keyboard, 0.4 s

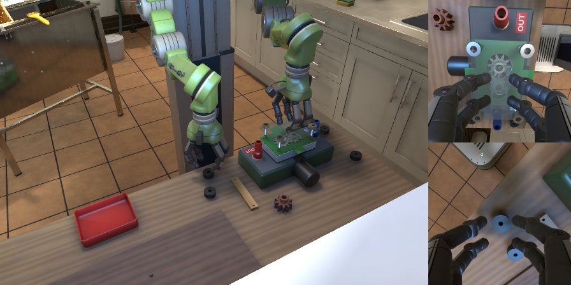R -41 632 719, 0 100 0, 95 0 -31, 34, tips 18 -25 146, 18 25 146, -18 25 146, -18 -25 147. L 195 538 771, -1 100 0, -46 0 89, 24, tips 18 20 146, 18 -20 146, -18 -20 146, -18 19 146. Base. Camera 1548, -2 61 79, 100 3 0

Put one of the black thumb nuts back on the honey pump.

L> f8 x15
